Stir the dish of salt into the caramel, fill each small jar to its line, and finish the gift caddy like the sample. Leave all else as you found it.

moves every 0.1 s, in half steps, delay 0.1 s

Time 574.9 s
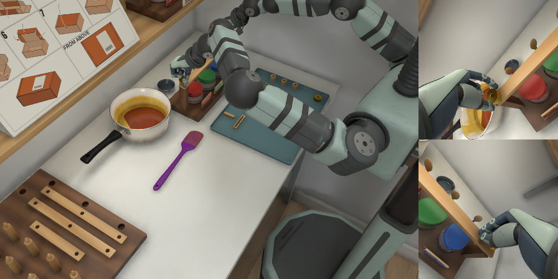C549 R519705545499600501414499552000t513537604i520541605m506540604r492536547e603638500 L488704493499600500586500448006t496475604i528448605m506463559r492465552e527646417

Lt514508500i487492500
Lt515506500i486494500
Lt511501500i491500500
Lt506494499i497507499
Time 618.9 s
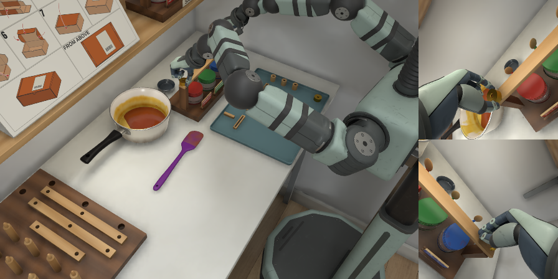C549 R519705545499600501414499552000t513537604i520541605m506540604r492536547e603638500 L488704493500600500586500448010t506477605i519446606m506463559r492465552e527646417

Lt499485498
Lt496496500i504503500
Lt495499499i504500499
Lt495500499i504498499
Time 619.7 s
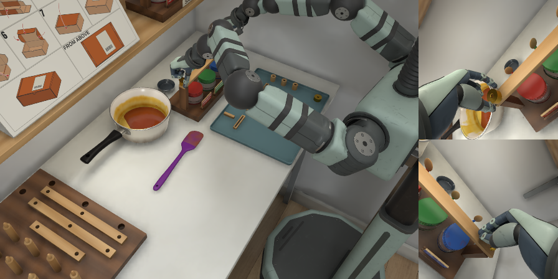C549 R519705545499600501414499552000t513537604i520541605m506540604r492536547e603638500 L488704493499600500586500448010t498477605i526445605m506463559r492465552e527646417

Lt511502499i490499500
Lt506495499i496506499
Lt502489498i500512498
Lt501487498i501513498
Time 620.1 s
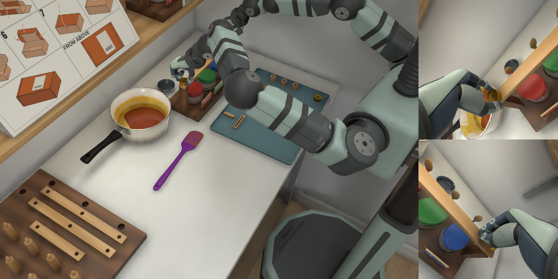C549 R519705545499600501414499552000t513537604i520541605m506540604r492536547e603638500 L488704493499600500586500448016t513481605i513441605m506463559r492465552e527646417

Lt498489498
Lt497489498i502510498
Lt497489498i503510497
Lt496488498i504511497
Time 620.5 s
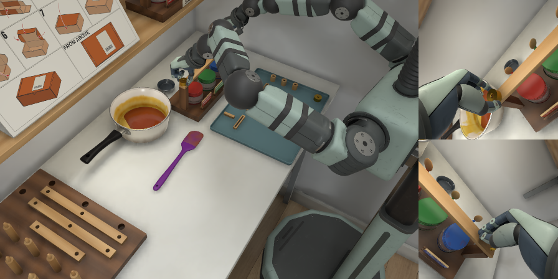C549 R519705545499600501414499552000t513537604i520541605m506540604r492536547e603638500 L488704493499600500586500448012t511479605i513445606m506463559r492465552e527646417

Lt496487498i505511497
Lt496485498i505512497
Lt497485498i503512497
Lt499485498i501512497
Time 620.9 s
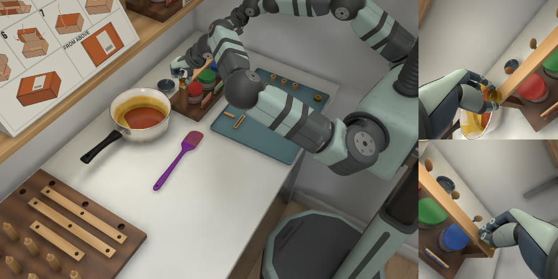C549 R519705545499600501414499552000t513537604i520541605m506540604r492536547e603638500 L488704493499600500586500448009t504477605i521447606m506463559r492465552e527646417

Li499512497
Lt496498500i504501500
Lt495501500i505498500
Lt496502500i503497500
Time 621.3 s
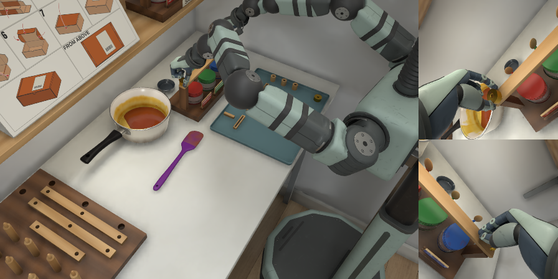C549 R519705545499600501414499552000t513537604i520541605m506540604r492536547e603638500 L488704493499600500586500448005t500474605i525450606m506463559r492465552e527646417

Lt502505500i497494500
Lt510507500i490492500
L503500501t515507500i485493500
Lt514504500i488497500
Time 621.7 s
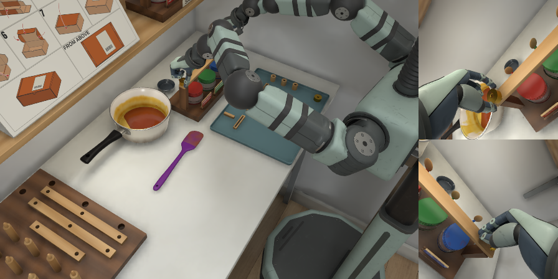C549 R519705545499600501414499552000t513537604i520541605m506540604r492536547e603638500 L488704493499600500586500448012t500478605i524444606m506463559r492465552e527646417

Lt508498499i493503499
Lt504491498i499510498
Lt501487498i501513498
Lt498489498i502511498
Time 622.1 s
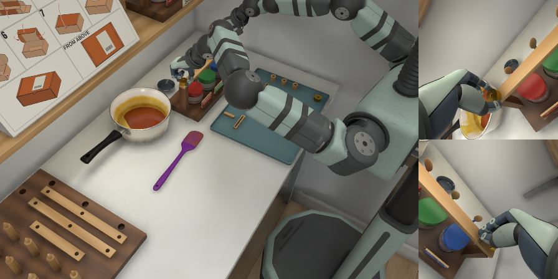C549 R519705545499600501414499552000t513537604i520541605m506540604r492536547e603638500 L488704493500600500586500448013t513479605i512444605m506463559r492465552e527646417

Lt498489498
Lt497489498i503510497
Lt497488498i504511497
Lt496487498i505511497
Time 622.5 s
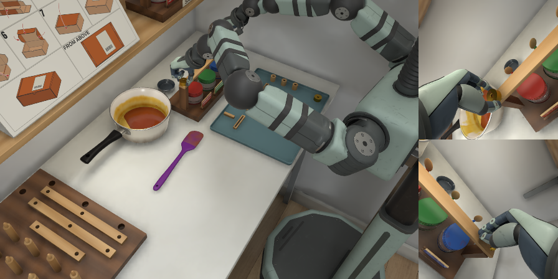C549 R519705545499600501414499552000t513537604i520541605m506540604r492536547e603638500 L488704493499600500586500448012t511479605i514445605m506463559r492465552e527646417

Lt496486498i504512497
Lt497485498i503512497
Lt498485498i501513497
Lt500485498i500512497
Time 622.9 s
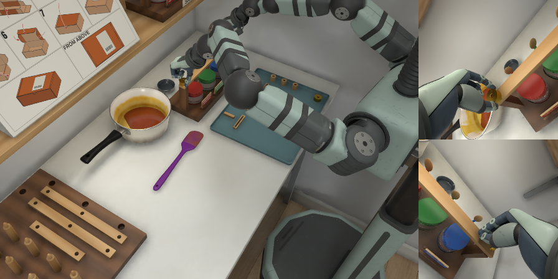C549 R519705545499600501414499552000t513537604i520541605m506540604r492536547e603638500 L488704493499600500586500448008t503476605i522447606m506463559r492465552e527646417

Lt496497500i503502500
Lt495500500i504499500
Li504498500
Lt500504500i500496500
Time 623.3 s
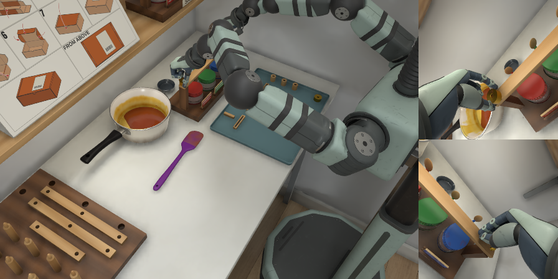C549 R519705545499600501414499552000t513537604i520541605m506540604r492536547e603638500 L488704493499600500586500448006t498474605i526449606m506463559r492465552e527646417

Lt507507500i493493499
Lt514508500i487492499
Lt515506500i486494500
Lt511501499i492500500
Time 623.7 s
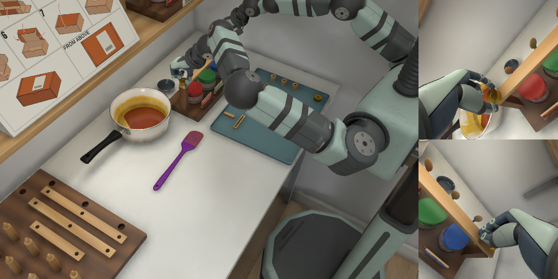C549 R519705545499600501414499552000t513537604i520541605m506540604r492536547e603638500 L488704493499600500586500448016t506481605i518441605m506463559r492465552e527646417

Lt505494499i497507500
Lt502488498i501513498
Lt498488498i501512498
hold
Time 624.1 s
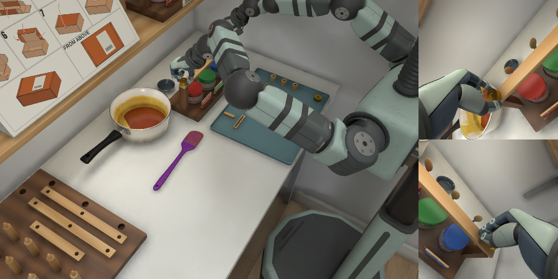C549 R519705545499600501414499552000t513537604i520541605m506540604r492536547e603638500 L488704493500600500586500448013t513479605i513444605m506463559r492465552e527646417

Lt497489498i502510497
Lt497488498i503510497
Lt496488498i505511497
Lt496486498i505511497
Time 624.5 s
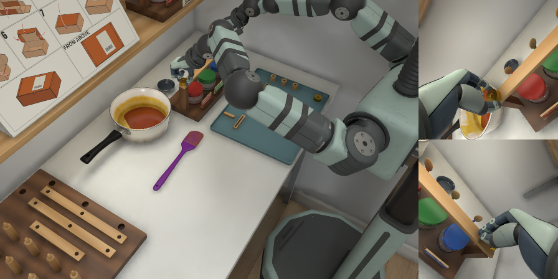C549 R519705545499600501414499552000t513537604i520541605m506540604r492536547e603638500 L488704493500600500586500448012t510479605i514445605m506463559r492465552e527646417

Lt496485498i504512497
Lt497485498i502513497
Lt499485498i501513497
Lt496496500i504503500
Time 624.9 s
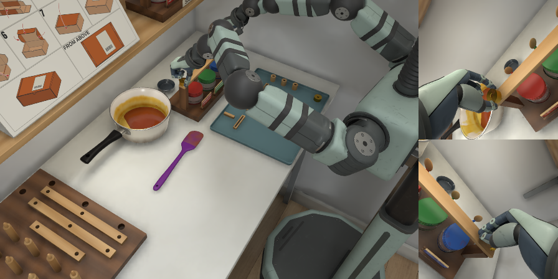C549 R519705545499600501414499552000t513537604i520541605m506540604r492536547e603638500 L488704493500600500586500448008t503476605i522447606m506463559r492465552e527646417

Lt496499500i504500500
Lt495501499i504498500
Rm498495497 Lt498502500i501497500
Lt504506500i496494500
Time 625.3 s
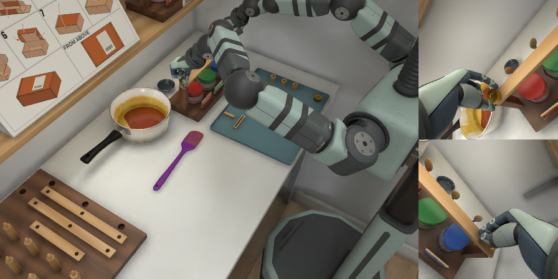C549 R519705545499600501414499552000t513537604i520541605m506540604r492536547e603638500 L488704493499600500586500448006t496475605i528448606m506463559r492465552e527646417

Lt512508500i489492499
Lt516507500i485493500
Lt513503500i489498500
Lt507496499i495504500
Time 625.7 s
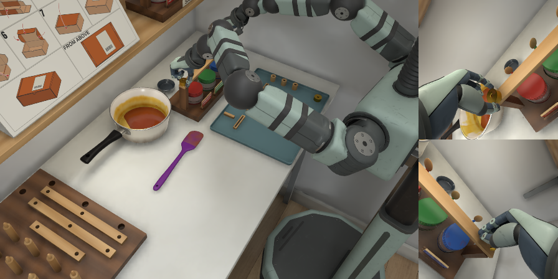C549 R519705545499600501414499552000t513537603i520541605m505540604r492536547e603638500 L488704493499600500586500448016t507481605i518441605m506463559r492465552e527646417

Lt503490498i500511498
Lt501487498i501513498
Lt498489498i501511498
Lt497489498
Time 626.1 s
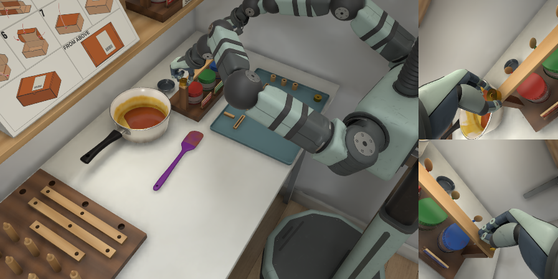C549 R519705545499600501414499552000t513537603i520541605m505540604r492536547e603638500 L488704493500600500586500448012t513479605i513445605m506463559r492465552e527646417

Lt497489498i503510497
Lt496488498i504511497
Lt496487498i505511497
Lt496486498i505512497
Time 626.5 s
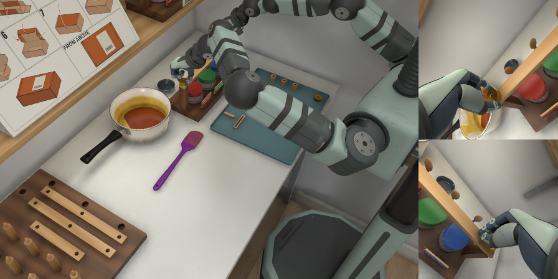C549 R519705545499600501414499552000t513537603i520541605m505540604r492536547e603638500 L488704493499600500586500448012t509479605i516445606m506463559r492465552e527646417

Lt497485498
Lt498485498i502513497
Lt500485499
Lt502490500i500508498
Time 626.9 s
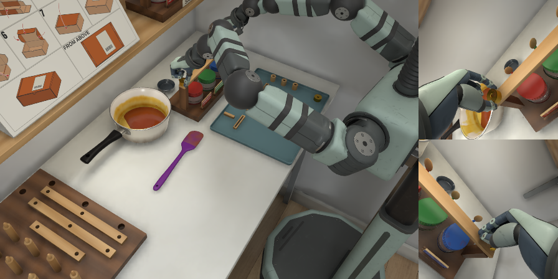C549 R519705545499600501414499552000t513537603i520541605m505540604r492536547e603638500 L488704493499600500586500448006t502475605i524449606m506463559r492465552e527646417

Lt499496500i501503499
Lt496500499i504498500
Lt496502499i502497499
Lt501505500i498494500
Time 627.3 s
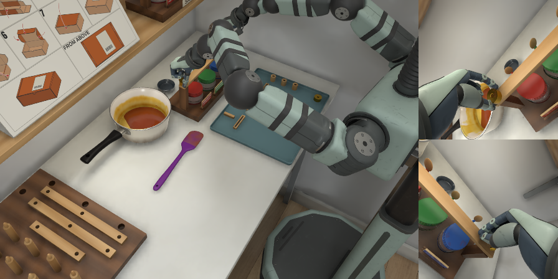C549 R519705545499600501414499552000t513537603i520541605m505540604r492536547e603638500 L488704493499600500586500448005t497474605i527449606m506463559r492465552e527646417

Lt508508500i491492500
Lt514508500i487493500
Lt499500500i501500500
Lt501500500i500500501m500500501
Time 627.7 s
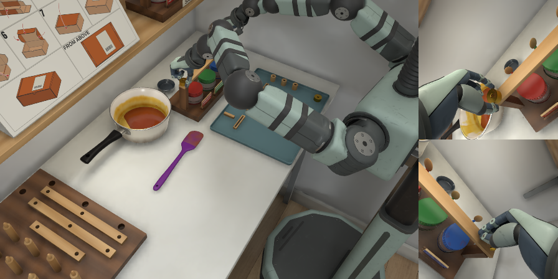C549 R519705545499600501414499552000t513537603i520541605m505540604r492536547e603638500 L488704493499600500586500448017t506481605i518441605m506463559r492465552e527646417

Lt506501499i495498500m499501504r500501503
hold
hold
Lt503497500i497501500
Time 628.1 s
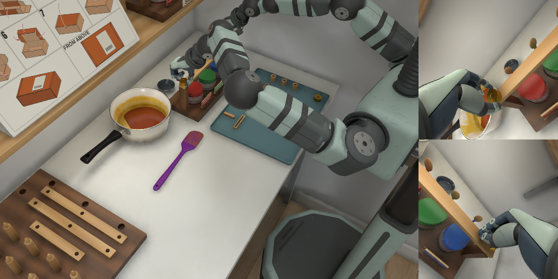C549 R519705545499600501414499552000t513537603i520541605m505540604r492536547e603638500 L488704493499600500586500448017t511482604i514439606m505464562r492466555e527646417

Lt501495500i499505500
hold
Lt501500500i500507500
Li500506500
